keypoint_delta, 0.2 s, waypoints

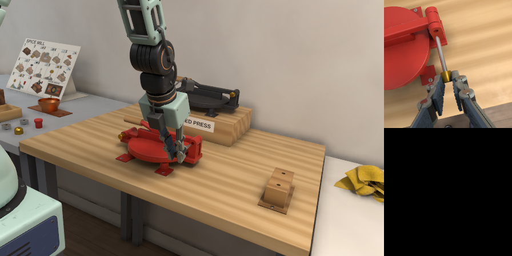R -14 320 678, 20 90 38, 89 -1 -45, 16. Base. Camera 406, 3 34 94, 100 -9 0

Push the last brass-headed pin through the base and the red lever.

R505500507512500493485500507 B500500500
